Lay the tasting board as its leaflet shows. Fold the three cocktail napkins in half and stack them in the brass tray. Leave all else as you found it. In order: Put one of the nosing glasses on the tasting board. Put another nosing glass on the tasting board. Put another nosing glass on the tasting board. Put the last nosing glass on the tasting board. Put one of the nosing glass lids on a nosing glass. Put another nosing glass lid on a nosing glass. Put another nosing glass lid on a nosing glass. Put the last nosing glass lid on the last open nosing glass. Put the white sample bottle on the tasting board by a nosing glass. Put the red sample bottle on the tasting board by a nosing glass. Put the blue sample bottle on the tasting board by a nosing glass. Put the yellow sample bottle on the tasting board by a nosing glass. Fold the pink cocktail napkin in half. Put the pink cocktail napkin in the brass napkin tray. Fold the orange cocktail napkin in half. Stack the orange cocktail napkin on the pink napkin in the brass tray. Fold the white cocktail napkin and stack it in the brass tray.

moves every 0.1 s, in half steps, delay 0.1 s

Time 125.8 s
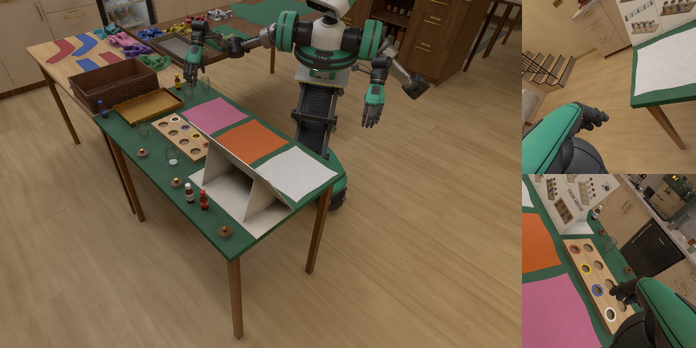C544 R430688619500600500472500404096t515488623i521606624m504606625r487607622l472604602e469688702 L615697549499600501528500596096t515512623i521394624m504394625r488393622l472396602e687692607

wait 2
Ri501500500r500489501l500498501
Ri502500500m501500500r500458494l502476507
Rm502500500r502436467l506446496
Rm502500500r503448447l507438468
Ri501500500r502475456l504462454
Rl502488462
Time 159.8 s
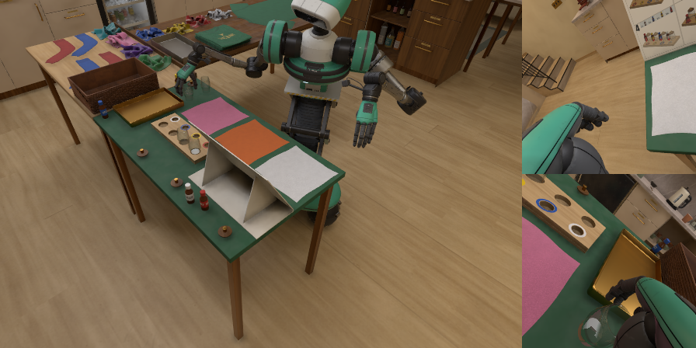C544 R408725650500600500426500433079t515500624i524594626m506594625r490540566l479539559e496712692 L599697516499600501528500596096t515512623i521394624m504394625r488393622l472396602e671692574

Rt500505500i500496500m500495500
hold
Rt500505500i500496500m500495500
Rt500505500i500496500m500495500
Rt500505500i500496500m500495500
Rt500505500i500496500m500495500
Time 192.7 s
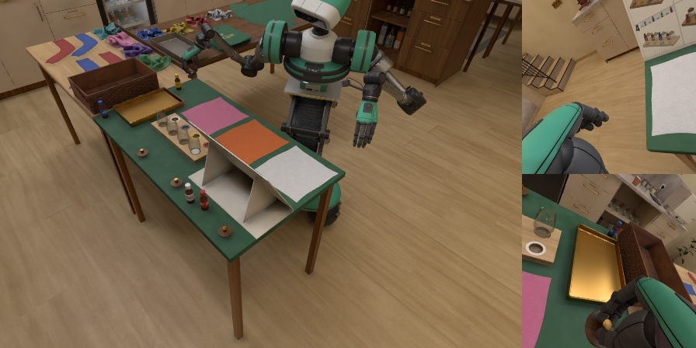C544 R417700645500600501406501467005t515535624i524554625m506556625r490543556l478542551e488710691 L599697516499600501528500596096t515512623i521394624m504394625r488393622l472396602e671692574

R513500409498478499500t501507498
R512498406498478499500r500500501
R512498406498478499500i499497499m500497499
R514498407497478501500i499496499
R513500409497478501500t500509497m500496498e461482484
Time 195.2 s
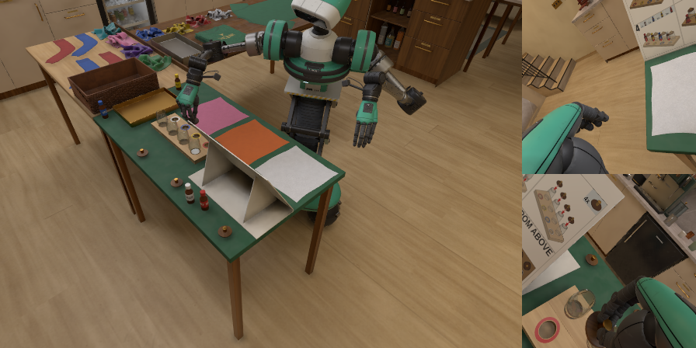C544 R432700545501600501459501409005t515535624i524554625m506556625r490543556l478542551e446676650 L599697516499600501528500596096t515512623i521394624m504394625r488393622l472396602e671692574

R501508429499494502500
R501516443499496502500
R499528464
R498530486
R499524497
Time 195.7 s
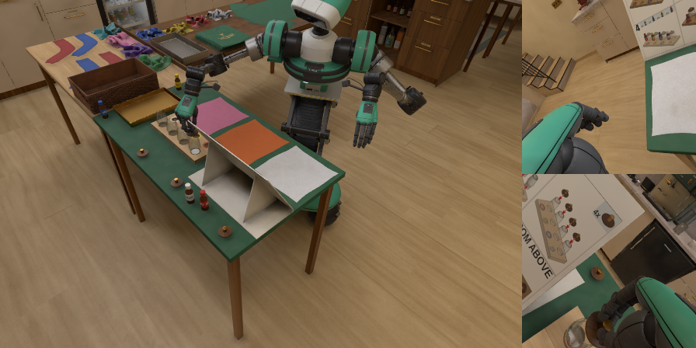C544 R432705534500600501462501408005t515535624i524554625m506556625r490543556l478542551e449683636 L599697516499600501528500596096t515512623i521394624m504394625r488393622l472396602e671692574

R499512502
hold
hold
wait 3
R502502501
hold
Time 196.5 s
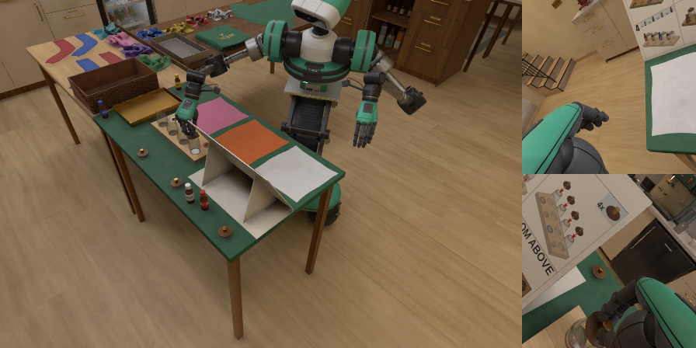C544 R433706534500600500461500408005t515535624i524554625m506556625r490543556l478542551e449684637 L599697516499600501528500596096t515512623i521394624m504394625r488393622l472396602e671692574

R501504503
R501504503
R499506502
R500506500
R500508500
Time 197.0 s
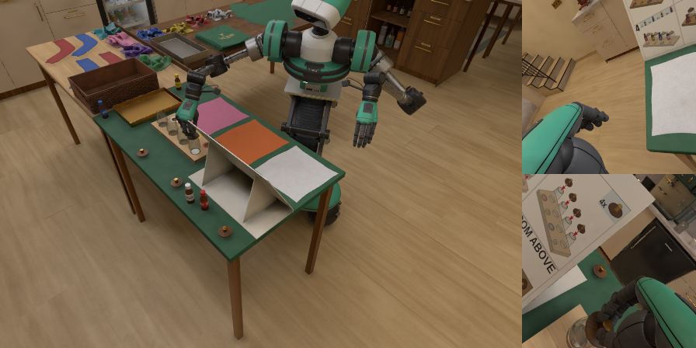C544 R433708534500600500461500408005t515535624i524554625m506556625r490543556l478542551e449684638 L599697516499600501528500596096t515512623i521394624m504394625r488393622l472396602e671692574

R502506501
R500506500
R500504500
R500506500
R500506500
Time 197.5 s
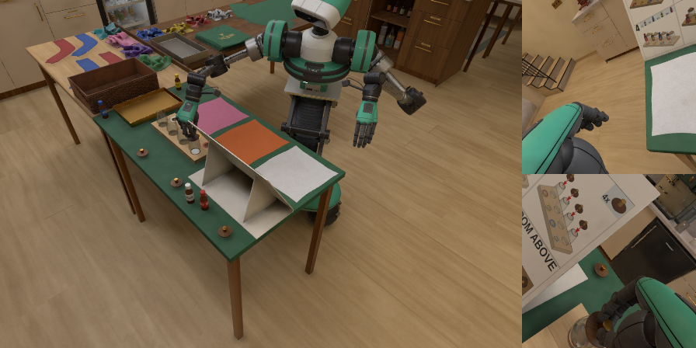C544 R433710534500600500461500408005t515535624i524554625m506556625r490543556l478542551e449684638 L599697516499600501528500596096t515512623i521394624m504394625r488393622l472396602e671692574

R500506500
R500506500
Rt501508498i499497499
R500500500t500507498i500498499m500496498
Rt501508498i500497499
hold
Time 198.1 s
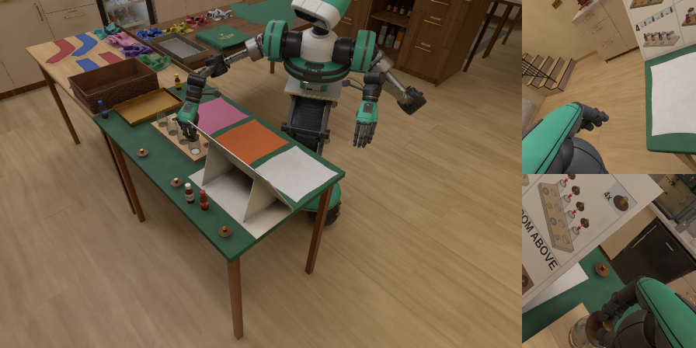C544 R433710534500600500461500408005t515534624i524554625m506556625r490543556l478542551e449685638 L599697516499600501528500596096t515512623i521394624m504394625r488393622l472396602e671692574

hold
Rt500508498
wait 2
R499500502t500504499i499499500m500498499
Rt500499500i500501500m500501500
hold
Rt500498500i500502500m500502500
Rt500498500i500502500m500502500
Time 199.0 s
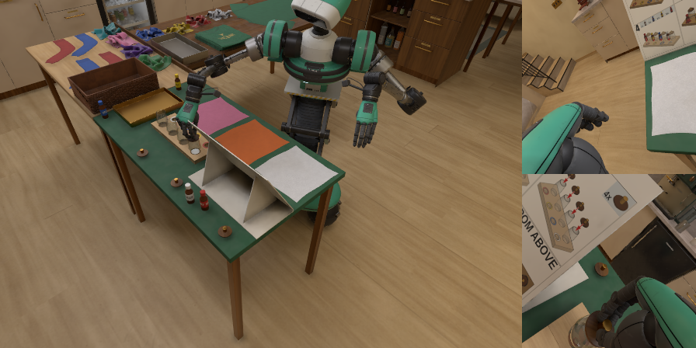C544 R433710534500600500461500408009t515532624i524556626m506558625r490543556l478542551e449685638 L599697516499600501528500596096t515512623i521394624m504394625r488393622l472396602e671692574

Rt500497500i500504500m500504500
Rt500492500i500512500m500509500r500499504l500499501
Rt500489500i500515500m500513500l501498505
Rt500492500r500497504l500499504
Ri499506500r500499505l500499503
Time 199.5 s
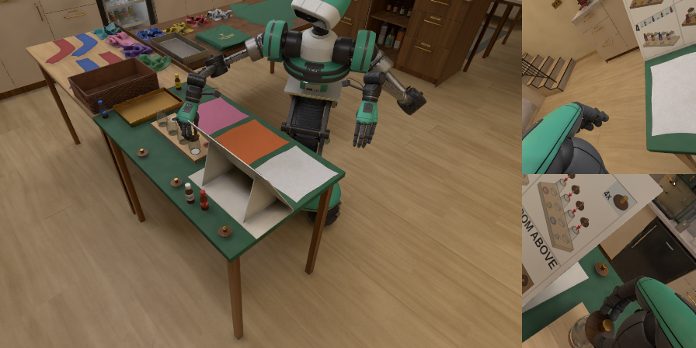C544 R433710534500600500461500408033t515522625i524570626m506570625r490541560l478540555e449685638 L599697516499600501528500596096t515512623i521394624m504394625r488393622l472396602e671692574

Rr500499505l500500502
hold
Rl501500502
Rr500500501
Rr500500501l500500502
Rl500500502
Lm500501500r500501500
R500496500 Lt500494501i500506501m500506500r500506500l500504502
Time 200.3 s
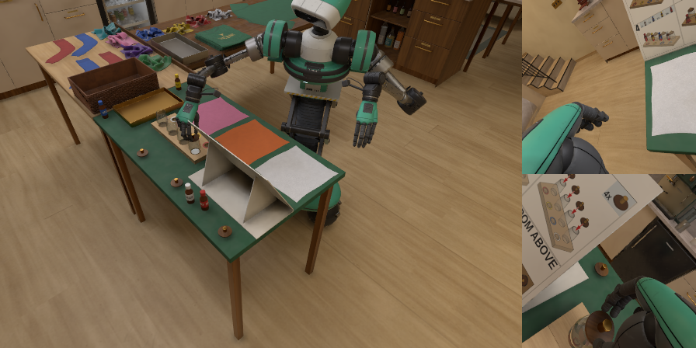C544 R433710534500600500461500408036t515521624i523572626m506572625r490540566l478540559e449685638 L599697516499600501528500596096t515512623i521394624m504394625r488394622l472396602e671692574

R500488500 L501500503t500489501i500511501m500512500r500512500l500509504
R502476501 L505500504t500489501i500512501m500512500r500512500l500508504
R502462501 L507498508t500488500i500512500m500512500r500512500
R505446503 L509498509t500488500i500511500m500512500r500512500l501505503
R512432508 L512500512t500488500i500511500m500512500r500512500l501510503
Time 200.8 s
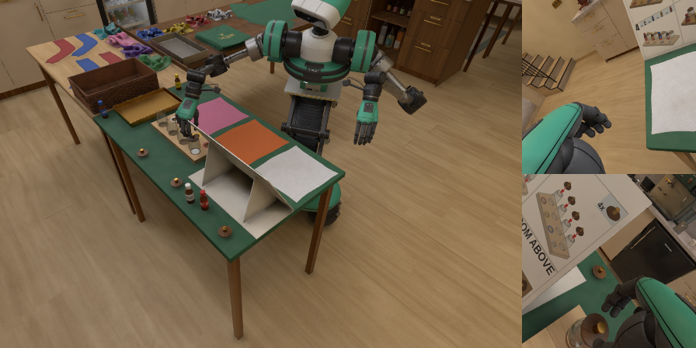C544 R433701535500600500461500408036t515521624i523572626m506572625r490540566l478540559e449683637 L601697518499600501528500596065t515493624i521414626m504413625r488413622l472406607e673692576

R531442519500498500500 L514500513t500487500i500511500m500512500r500512500l500510502
R559464535500496500500 L515500516t500496500i500502500m500501500r500505500l500509501
R578488546500494500500 L515498519t501483498i500508499m500504499r500504500l499506499
R584498552500494500500 L515498519499500497500t500499500i500504500m500504500r500503500l500498498
R584502552501494498500 L516500517t500498500m500505500l500500499
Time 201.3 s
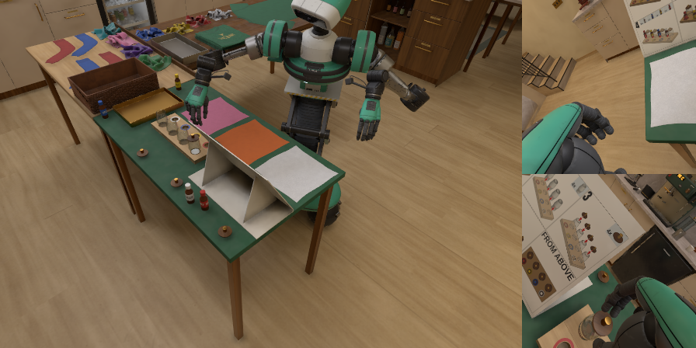C544 R447695544499600499464499407036t515521624i523572626m506572625r490540566l478540559e447679645 L604697521499600500528500596040t516478624i521424625m504422625r488422622l473419610e677690580

R584502552501494498500 L516500517t500498500i500502500m500501500l500503500
R584502552501494498500 L516500517t501481496i500509498m500503499r500501500
R584502552501494498500e494452546 L516500517t500501500i500501500m500501500
R582502551501494498500e496454540 L515500514t499506501i500498501
R578502546501494498500e501492525 L513500515i500495501
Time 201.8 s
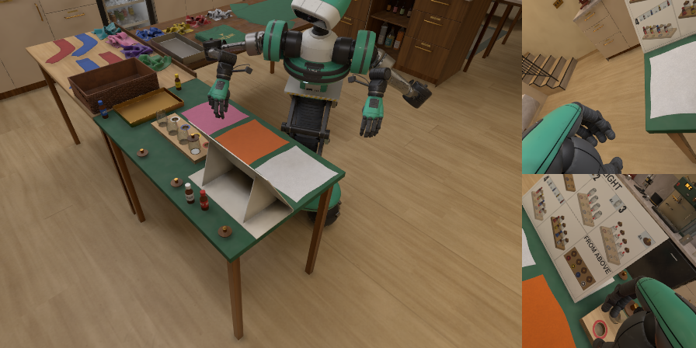C544 R468696557500600500469500405036t515521624i523572626m506572625r490540566l478540559e445669657 L608697526500600500527500596036t515477624i521427625m504425625r488424622l473422610e681690585

R565502540501494498500e506524512 L512498512e512496517
R551504531501496498500 L511500510e510496516
R535500524 L508498506
R523500516500498500500 L505500504
R512502508
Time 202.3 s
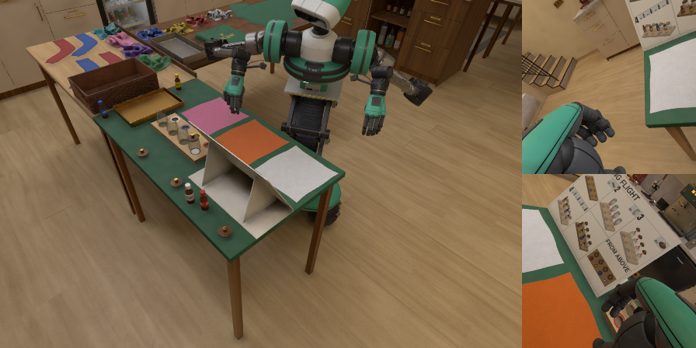C544 R481696565500600499472499404036t515521624i523572626m506572625r490540566l478540559e446674660 L611697528500600500527500596041t515481624i521425625m504425625r488424622l473422610e682689589

hold
R500500500 L500500500
hold
hold
B500501499
B501505498
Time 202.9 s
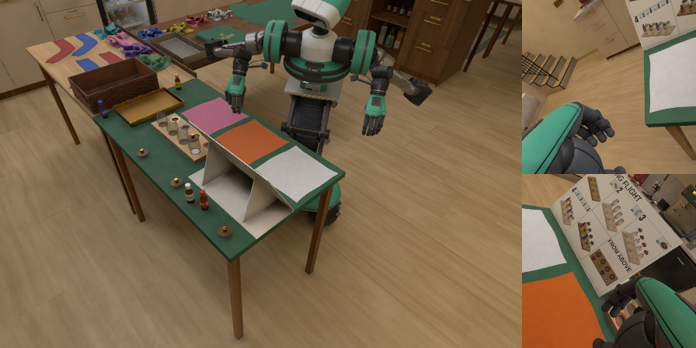C544 R481697565500600499472499404036t515521624i523572626m506572625r490540566l478540559e446674660 L610697528500600500527500596041t515481624i521425625m504425625r488424622l473422610e682689589

B502511496
B503518493
B503523490
B504529488
B505534486
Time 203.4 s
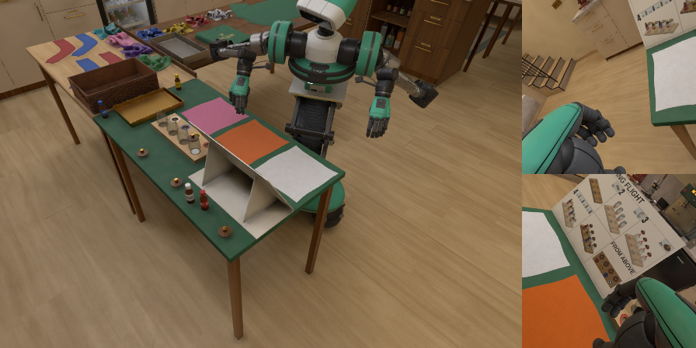C544 R487697563500600499470499405036t515521624i523572626m506572625r490540566l478540559e455674659 L616697523500600500530500595041t515481624i521425625m504425625r488424622l473422610e690689582

B506540484
B507544482
B508549480
B508553478
B509557476
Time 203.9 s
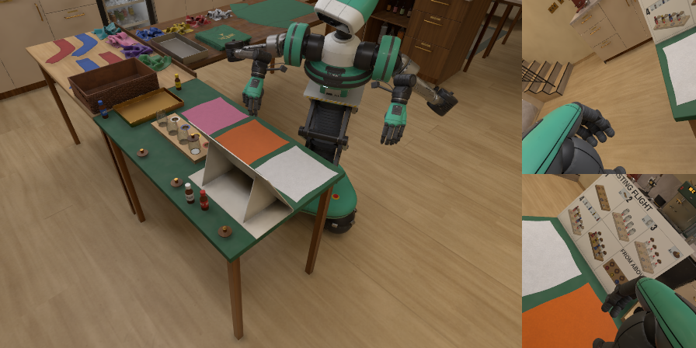C544 R503697559500600499463499407036t515521624i523572626m506572625r490540566l478540559e478674657 L629697510500600500536500593041t515481624i521425625m504425625r488424622l473422610e706689564

B510561474
B510564473
B510567472
B511569472
B512572471
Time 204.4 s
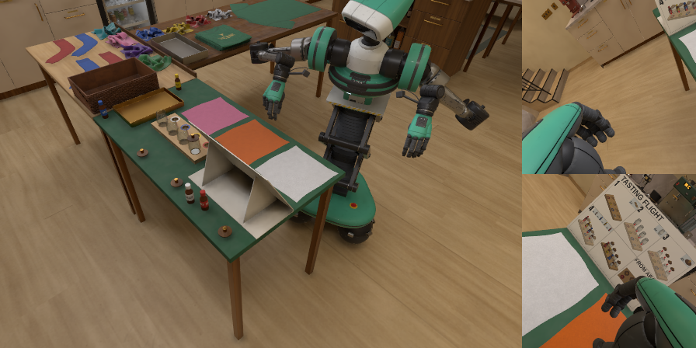C544 R528696551500600499454499411036t515521624i523572626m506572625r490540566l478540559e509674651 L648697489500600500546500589041t515481624i521425625m504425625r488424622l473422610e728689537

B512573470
R501500498 B512574469
B512574469
B513574469
B513573469
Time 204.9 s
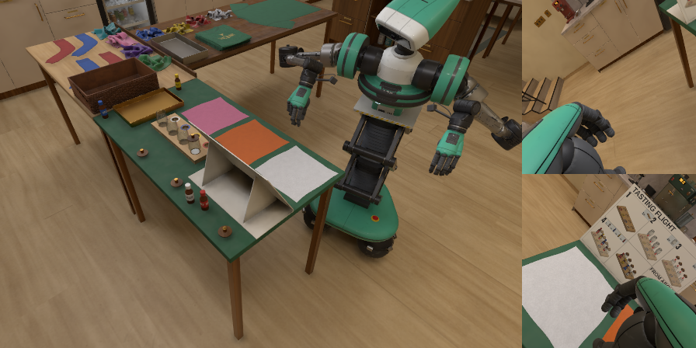C544 R550696540500600499445499416036t515521624i523572626m506572625r490540566l478540559e544674641 L663697467500600500554500584041t515481624i521425625m504425625r488424622l473422610e749689504

B512573470
B511571471
B511569472
B511567472
B510565473
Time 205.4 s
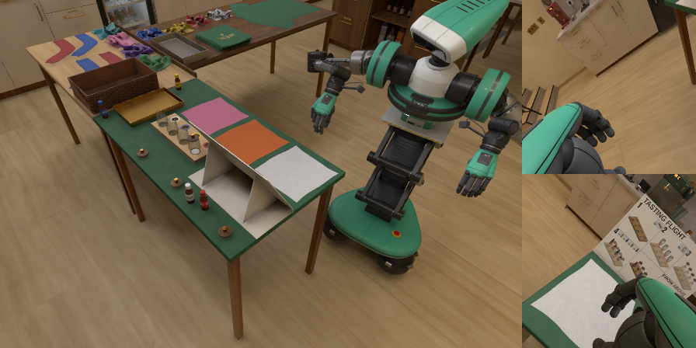C544 R571696527500600499437499422036t515521624i523572626m506572625r490540566l478540559e576674627 L676697442500600500563500578041t515481624i521425625m504425625r488424622l473422610e766689470

B510561475
B509557477
B509553478
B507549479
B507544481
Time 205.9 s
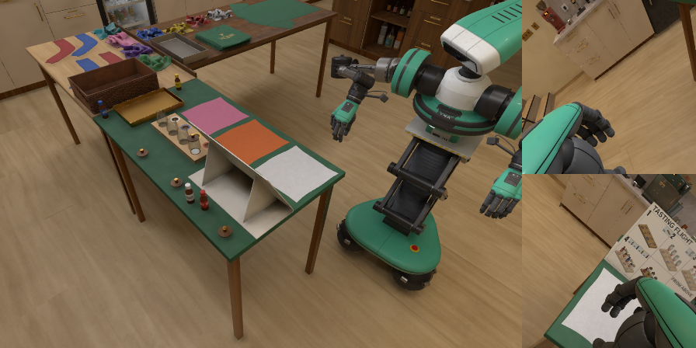C544 R588696514500600500431499428036t515521624i523572626m506572625r490540566l478540559e601674614 L685697421500600500569500572041t515481624i521425625m504425625r488424622l473422610e777689442

B506539484
B505534486
B504529488
B504523490
B503517493
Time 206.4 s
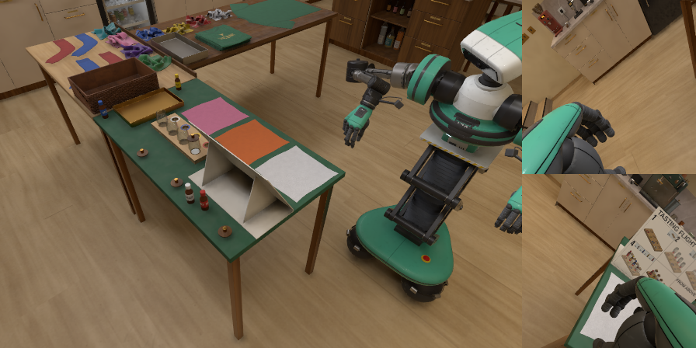C544 R597696507500600500427499431036t515521624i523572626m506572625r490540566l478540559e615674606 L690697409500600500572500569041t515481624i521425625m504425625r488424622l473422610e782689425

B501511495
L498498504 B500506498
hold
hold
hold
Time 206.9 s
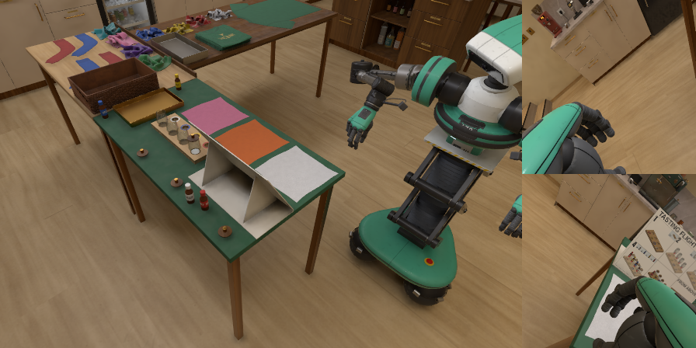C544 R598696505500600499427499432036t515521624i523572626m506572625r490540566l478540559e617674604 L690697407500600500573500568041t515481624i521425625m504425625r488424622l473422610e783689422

hold
hold
hold
hold
hold
B500501497
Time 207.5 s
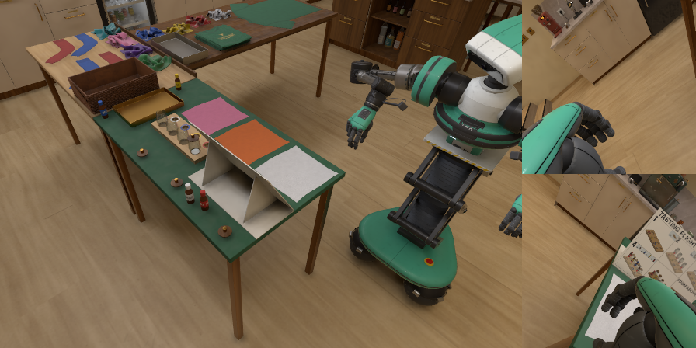C544 R598697505500600499427499432036t515521624i523572626m506572625r490540566l478540559e617674604 L690697407500600500573500568041t515481624i521425625m504425625r488424622l473422610e783689422

B500504492
B500508485
B500512478
B501516471
B501519464
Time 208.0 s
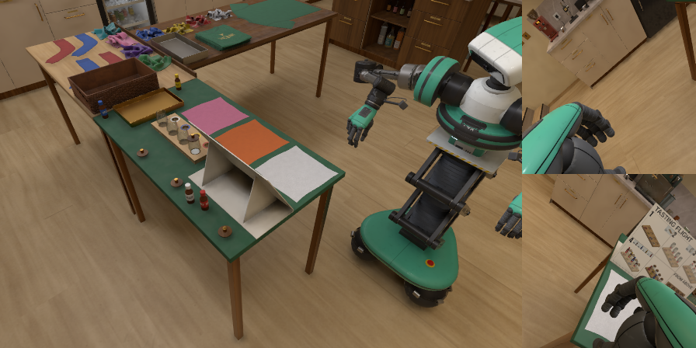C544 R600697509500600499423499437036t515521624i523572626m506572625r490540566l478540559e625674607 L686697405500600500577500564041t515481624i521425625m504425625r488424622l473422610e780689415

B501522457
B501525451
B501529445
B502532439
B502534434
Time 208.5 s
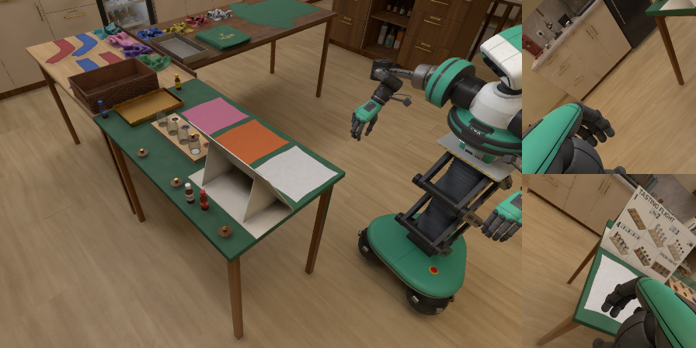C544 R607697520500600499413499451036t515521624i523572626m506572625r490540566l478540559e649674612 L673697403500600500587500549041t515481624i521425625m504425625r488424622l473422610e767689395

B502537429
B502539425
B503541421
B504542418
B504544415
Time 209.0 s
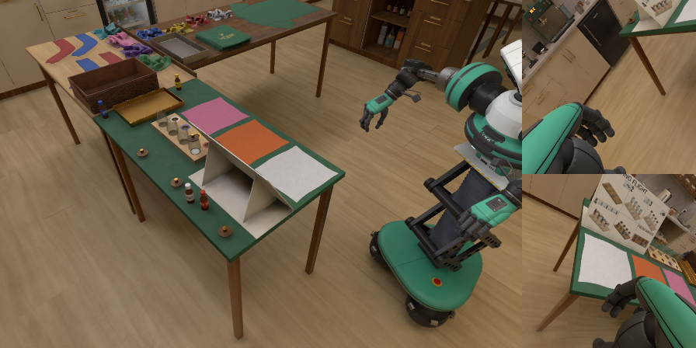C544 R621696534499600500403499476036t515521624i523572626m506572625r490540566l478540559e686674611 L654697403500600500597500524041t515481624i521425625m504425625r488424622l473422610e742689370

B504546413
B503547411
B503547410
B504547409
B504547409
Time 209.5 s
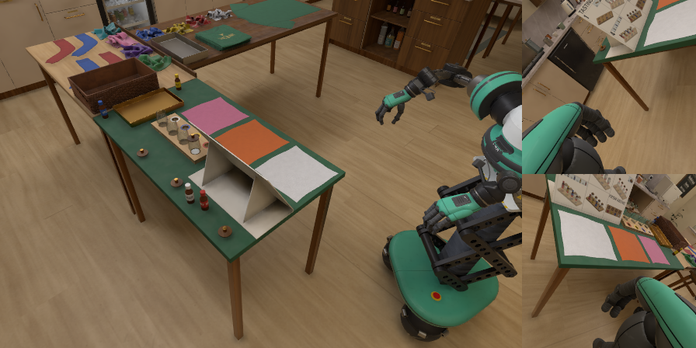C544 R642696544499600500400499508036t515521624i523572626m506572625r490540566l478540559e727674597 L632697409500600500600500493041t515481624i521425625m504425625r488424622l473422610e706689351

B504546410
B504545412
B504545413
B503544416
B503543419
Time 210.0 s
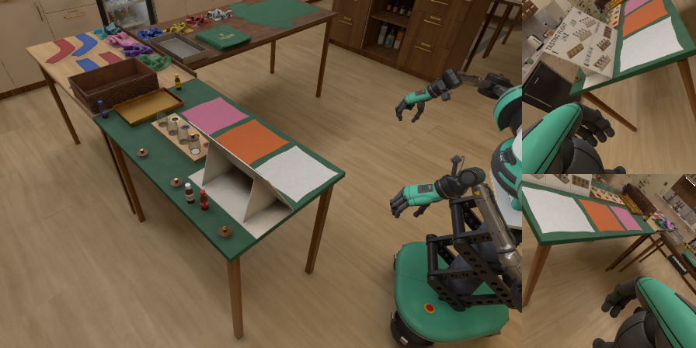C544 R664696547499600500408499538036t515521624i523572626m506572625r490540566l478540559e762674572 L613697422500600500593500462041t515481624i521425625m504425625r488424622l473422610e666689344

B503541422
B503538426
B502535431
B502533436
B502531441
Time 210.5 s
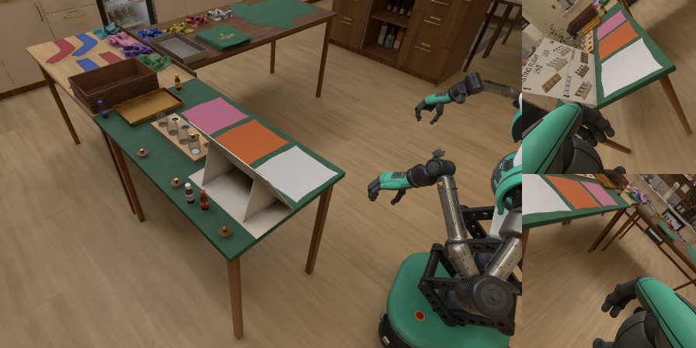C544 R684696545499600500422499562036t515521624i523572626m506572625r490540566l478540559e783674543 L600697439500600500579500438041t515481624i521425625m504425625r488424622l473422610e632689348

B502528446
B501525452
B500521459
B500518466
B500514473
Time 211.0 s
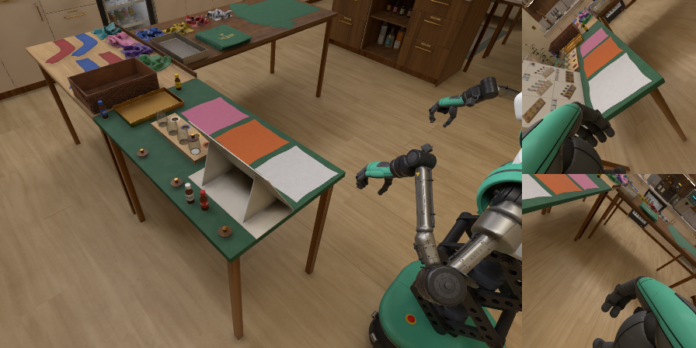C544 R693696541499600500431499572036t515521624i523572626m506572625r490540566l478540559e793674523 L596697448500600500569500428041t515481624i521425625m504425625r488424622l473422610e612689355

B500511480
B500507487
hold
B500502499
B500505500
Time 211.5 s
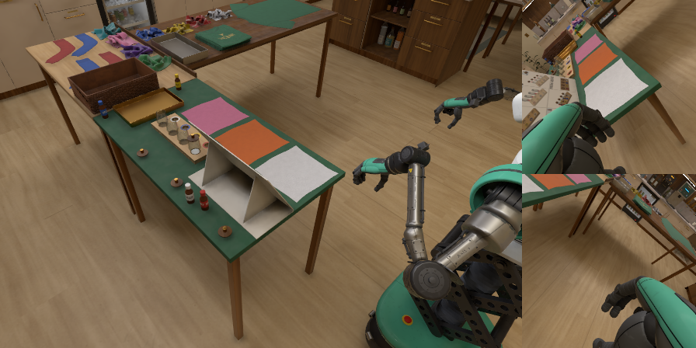C544 R696697540499600500434499575036t515521624i523572626m506572625r490540566l478540559e794674518 L595697450500600500566500425041t515481624i521425625m504425625r488424622l473422610e607689357

B500510500
B500515501
B500520501
B500524500
B500528500
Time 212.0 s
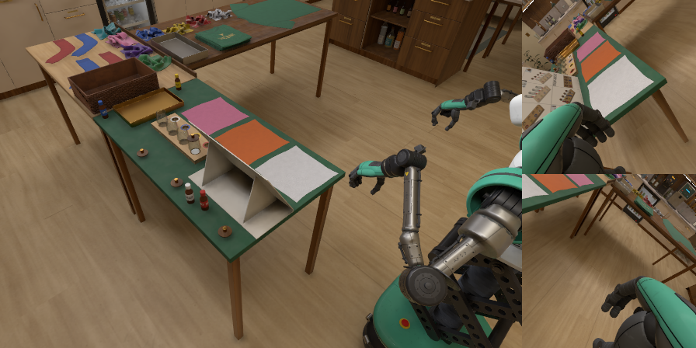C544 R689697533499600500434499575036t515521624i523572626m506572625r490540566l478540559e788674512 L587697444500600500566500425041t515481624i521425625m504425625r488424622l473422610e601689352

B500532500
B500537500
B500541500
B500544501
B500548501
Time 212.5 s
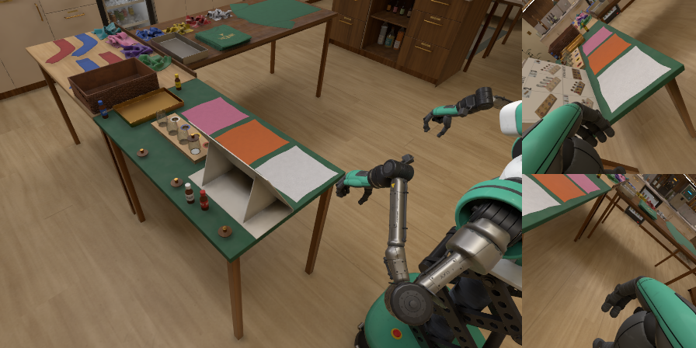C544 R673697520499600500434499575036t515521624i523572626m506572625r490540566l478540559e774674500 L572697431500600500566500425041t515481624i521425625m504425625r488424622l473422610e586689339

B500551501
B500554500
B500557500
B500560500
B500562501
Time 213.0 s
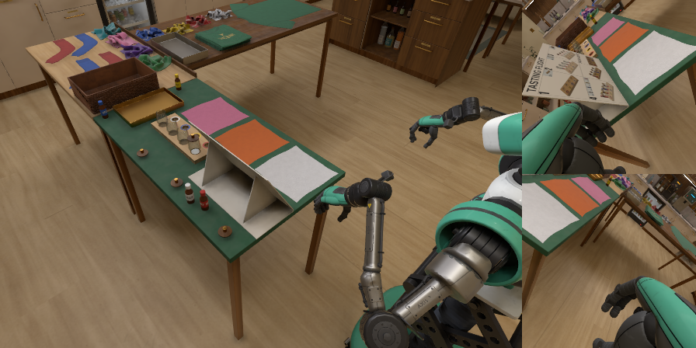C544 R652697501499600500434499575036t515521624i523572626m506572625r490540566l478540559e753674481 L551697412500600500566500425041t515481624i521425625m504425625r488424622l473422610e566689320

B500564501
B500566500
B500568500
B500569501
B500569501
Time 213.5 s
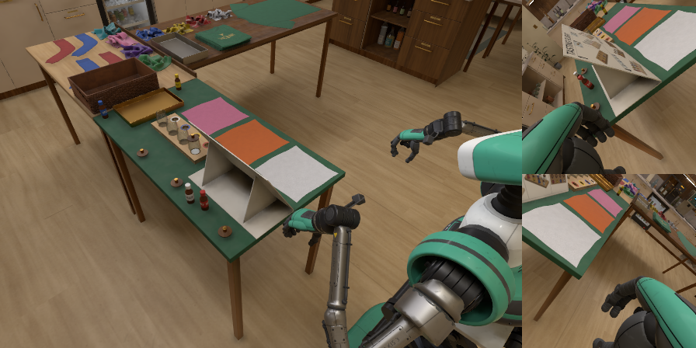C544 R628697481499600500434499575036t515521624i523572626m506572625r490540566l478540559e727674459 L528697391500600500567500425041t515481624i521425625m504425625r488424622l473422610e540689298

B500569500
B500570500
B500570501
B500570501
B500569500
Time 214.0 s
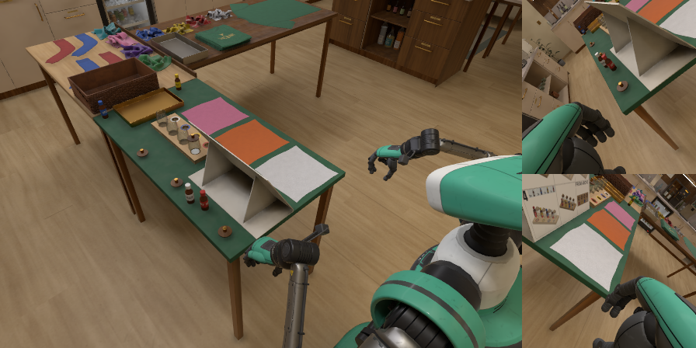C544 R601696457499600500434499575036t515521624i523572626m506572625r490540566l478540559e700674436 L501697367500600500567500425041t515481624i521425625m504425625r488424622l473422610e514689274

B500568500
B500566501
B500564501
B500562500
B500561500
